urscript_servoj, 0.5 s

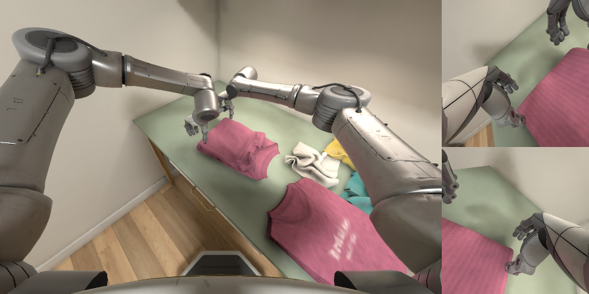R joints 79 30 -78 68 82 -48 8, 795 -19 835, -4 -5 -100, 67 74 -7, 64, tips 12 11 134, 24 91 135, 7 91 135, -11 91 131. L joints 95 38 -99 91 -111 81 -62, 633 94 836, -5 -4 -100, -76 -65 7, 62, tips 12 -12 134, 25 -90 136, 6 -90 135, -11 -91 131. Torso joints 636. Base. Head 0 49. Camera 135 0 1331, 65 0 -76, 0 -100 0
servoj([1.3840, 0.5228, -1.3529, 1.1947, 1.4292, -0.8459, 0.1395]) # right
rq_move(99) # right
set_thumb([0.012, 0.011, 0.134]) # right
set_index([0.024, 0.091, 0.135]) # right
set_middle([0.007, 0.091, 0.135]) # right
set_ring([-0.011, 0.091, 0.131]) # right
servoj([1.6596, 0.6611, -1.7210, 1.5942, -1.9365, 1.4097, -1.0761]) # left
rq_move(101) # left
set_thumb([0.012, -0.012, 0.134]) # left
set_index([0.025, -0.090, 0.136]) # left
set_middle([0.006, -0.090, 0.135]) # left
set_ring([-0.011, -0.091, 0.131]) # left
set_torso([0.636])
set_base([0.000, 0.000, 0.0000])
set_head([-0.0002, 0.8515])

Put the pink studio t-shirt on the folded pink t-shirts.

servoj([1.3660, 0.4473, -1.3456, 1.0700, 1.4786, -0.8599, 0.0001]) # right
rq_move(98) # right
set_thumb([0.013, 0.011, 0.134]) # right
set_ring([-0.011, 0.092, 0.131]) # right
servoj([1.6055, 0.6342, -1.7224, 1.5248, -1.9269, 1.3952, -1.0424]) # left
set_thumb([0.013, -0.011, 0.134]) # left
set_middle([0.006, -0.091, 0.135]) # left
set_base([0.000, 0.000, 0.0001])
set_head([-0.0026, 0.8513])
